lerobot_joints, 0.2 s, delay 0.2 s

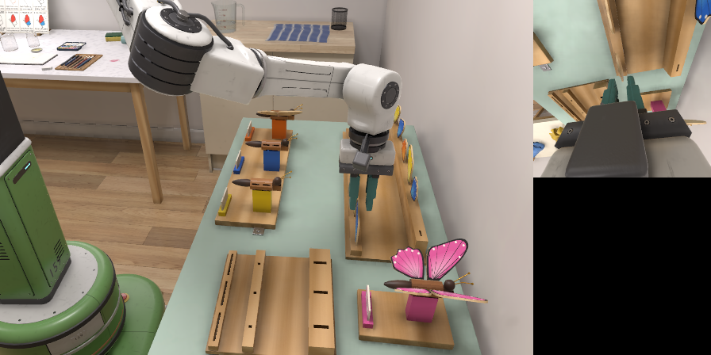R joints 70 75 -112 102 66 -76 -45, 792 -224 116, 0 -8 -100, 99 -11 0, 20. Torso joints 605. Base. Camera 630 -910 638, -2 83 -56, 100 2 -2
{"j1.pos": 69.6, "j2.pos": 75.0, "j3.pos": -111.9, "j4.pos": 101.9, "j5.pos": 66.3, "j6.pos": -75.7, "j7.pos": -44.6, "grip.pos": 21, "t1.pos": 604.8, "forward.pos": 0.0, "left.pos": 0.0, "turn_left.pos": 0.0}

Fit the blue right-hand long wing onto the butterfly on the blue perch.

{"j1.pos": 69.5, "j2.pos": 72.6, "j3.pos": -113.2, "j4.pos": 98.8, "j5.pos": 64.7, "j6.pos": -73.7, "j7.pos": -45.7, "grip.pos": 21, "t1.pos": 604.8, "forward.pos": 0.0, "left.pos": 0.0, "turn_left.pos": 0.0}
